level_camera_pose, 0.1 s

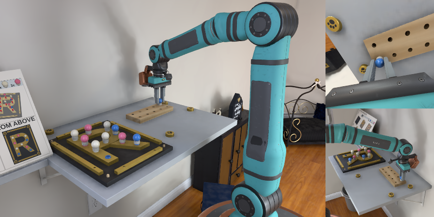R -12 393 1230, 0 100 0, -73 0 -68, 24. Camera 437, 0 33 94, 100 -1 0
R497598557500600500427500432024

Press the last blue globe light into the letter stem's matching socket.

R497598557500600500427500432000
